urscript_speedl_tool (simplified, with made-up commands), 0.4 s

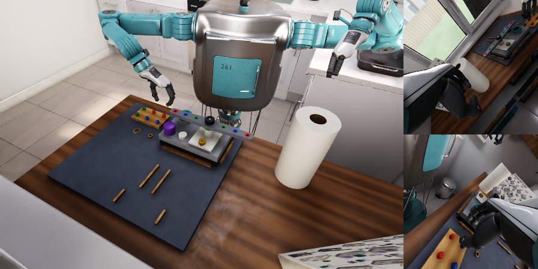R -139 535 763, 1 100 0, 90 -1 -43, 39, tips 15 20 124, 24 73 125, 6 74 126. L 426 370 683, 0 100 0, 62 0 79, 12, tips 17 -27 106, 18 -66 108, 7 -43 74. Base. Camera 650, 2 68 73, 100 -2 0

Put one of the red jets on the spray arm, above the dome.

right: speedl(in_tool([0.005, -0.012, 0.091, 0.00, -0.01, -0.04]), a=5)
right: rq_move(153)
right: set_thumb([0.000, 0.000, 0.000])
right: set_index([0.000, 0.000, 0.000])
right: set_middle([0.000, 0.000, 0.000])
left: speedl(in_tool([0.000, 0.000, 0.000, 0.00, 0.00, 0.00]), a=5)
left: rq_move(221)
left: set_thumb([0.000, 0.000, 0.000])
left: set_index([0.000, 0.000, 0.000])
left: set_middle([0.000, 0.000, 0.000])
set_base([0.000, 0.000, 0.000])
